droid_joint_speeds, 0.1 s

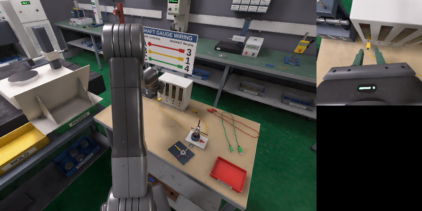R joints 16 43 85 -36 22 54, 660 -274 143, 45 -36 -82, -63 -77 -1, 34. Torso joints 479. Base. Camera -87 -27 681, 73 -24 -64, -31 -95 0

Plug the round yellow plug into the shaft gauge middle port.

[0.41, -0.24, 0.09, 1.33, -0.16, -2.11, 0.69, -0.001, 0.000, 0.000, 0.00]
